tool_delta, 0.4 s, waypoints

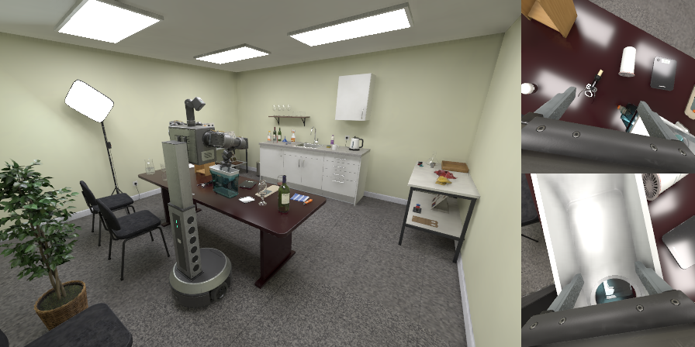R -379 626 2114, -24 94 23, 68 0 73, 92. L -602 442 2372, 16 93 34, 90 0 -43, 110. Base. Camera 1634, 0 29 96, 100 1 0

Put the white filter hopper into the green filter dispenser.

R491500524500500500503 L500500500
